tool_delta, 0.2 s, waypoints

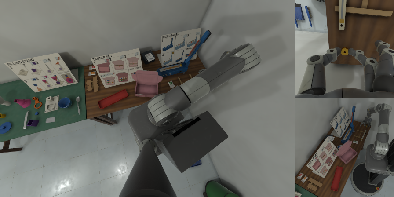R 593 852 545, -1 100 0, -29 0 96, 20, tips 0 -23 175, 30 94 176, 0 20 177, -30 95 176. Camera 912, 0 93 36, 100 0 0

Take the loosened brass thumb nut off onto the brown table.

R499501527500499503486t500510496i500500500m500485494r500501499
